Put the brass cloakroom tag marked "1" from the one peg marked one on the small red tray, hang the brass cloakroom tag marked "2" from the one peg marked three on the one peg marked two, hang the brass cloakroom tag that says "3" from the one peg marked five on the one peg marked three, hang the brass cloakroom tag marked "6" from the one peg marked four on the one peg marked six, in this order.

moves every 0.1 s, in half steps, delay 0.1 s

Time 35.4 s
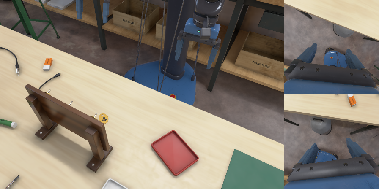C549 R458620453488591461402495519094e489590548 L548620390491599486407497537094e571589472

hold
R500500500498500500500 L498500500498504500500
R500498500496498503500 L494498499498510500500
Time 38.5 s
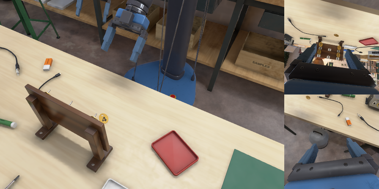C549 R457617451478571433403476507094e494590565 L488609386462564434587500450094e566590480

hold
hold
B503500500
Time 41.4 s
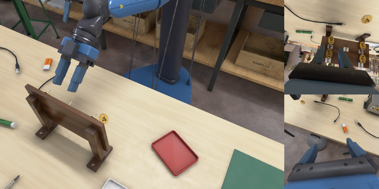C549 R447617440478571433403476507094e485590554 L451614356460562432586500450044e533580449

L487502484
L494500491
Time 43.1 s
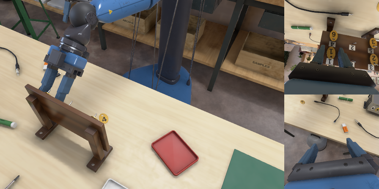C549 R447617440478571433403476507094e485590554 L446614347460562432586500450044e527574442

L498500498500500500500
hold
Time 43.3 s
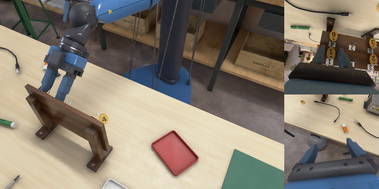C549 R447617440478571433403476507094e485590554 L446614347461561432587500450030e527574442

L500498500
hold
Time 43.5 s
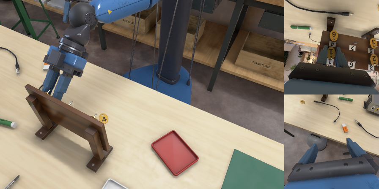C549 R447617440478571433403476507094e485590554 L445614347461562432587500450028e527574442

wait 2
L500498502
L501496506
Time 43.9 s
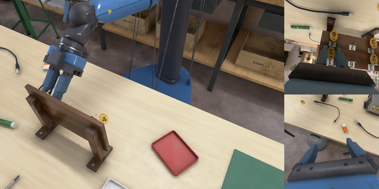C549 R447617440478571433403476507094e485590554 L445614347461562432587500450027e527574442

L504496510
L506496513
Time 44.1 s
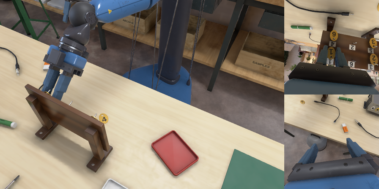C549 R447617440478571433403476507094e485590554 L446613348461562432587500450027e527575443

L511496518
L513494520500502498500
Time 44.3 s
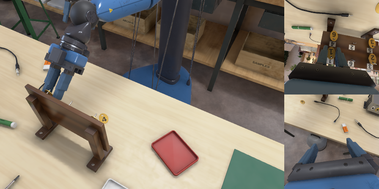C549 R447617440478571433403476507094e485590554 L446613349461562432587500450027e529576444

L524494523497504494500
L534492523492508487500
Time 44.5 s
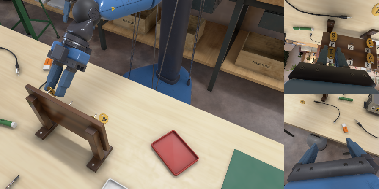C549 R447617440478571433403476507094e485590554 L448612352461562432586499449027e531578447

L548496507486518474500
L560498484479528459500
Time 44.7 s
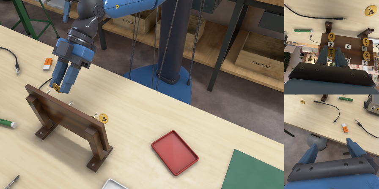C549 R447617440478571433403476507094e485590554 L453612354462562431583491446027e534580449

L572500470475538445500
L581500465472542438500
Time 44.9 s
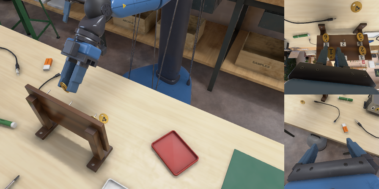C549 R447617440478571433403476507094e485590554 L460612351464562430573472437027e538582449

L585500462471546434500
L585500462471546432500
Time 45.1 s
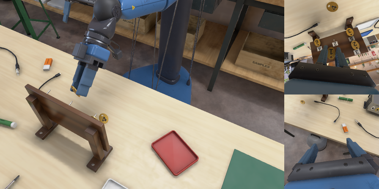C549 R447617440478571433403476507094e485590554 L467612348467563430558455432027e539582449

L587498464473546429500
L587500464475548429500
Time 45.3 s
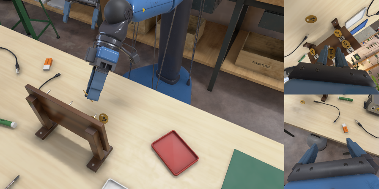C549 R447617440478571433403476507094e485590554 L478612343471563428524432431027e544583449

L585504462475548429500
L583512463477548429500
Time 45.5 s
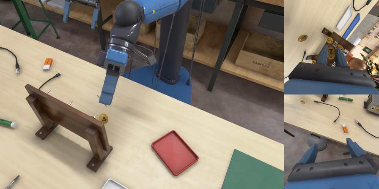C549 R447617440478571433403476507094e485590554 L486612340474563427500425434027e545584449

L581520463479546428500
L581526463480546428500
